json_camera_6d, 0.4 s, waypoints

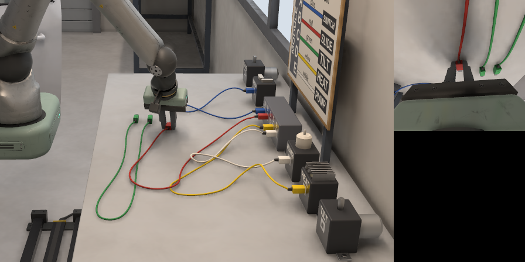R -78 -19 1665, 5 69 72, -99 -8 14, 16. Base. Camera 643, 3 -92 -39
{"arm": {"position": [-0.078, -0.019, 1.665], "rotation": [-0.151, 0.722, -0.675, -0.988, -0.078, 0.137], "gripper": 0.016}, "base": [0.000, 0.000, 0.000]}

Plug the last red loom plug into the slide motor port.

{"arm": {"position": [-0.077, -0.032, 1.662], "rotation": [-0.151, 0.720, -0.677, -0.987, -0.079, 0.137], "gripper": 0.000}, "base": [0.000, 0.000, 0.000]}
